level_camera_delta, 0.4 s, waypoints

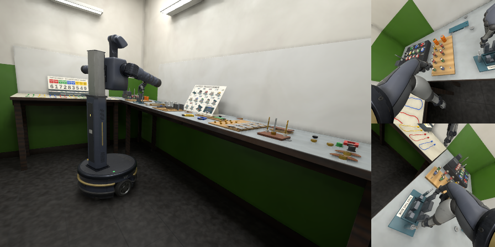R -542 85 2115, -2 100 3, -72 -3 70, 56, tips 16 -3 125, 16 91 126, 7 45 63, -10 42 56, -22 42 51. L -781 -1 2172, 0 100 0, -42 0 -91, 96, tips 15 12 123, 21 -106 124, 4 -106 125, -13 -107 122, -28 -104 102. Base. Camera 1025, 2 19 98, 100 -8 0

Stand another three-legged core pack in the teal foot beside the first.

R501543500500499500485t500515502i501485500m500499500r500500500l501500500 L500500500500500500500 B500500500
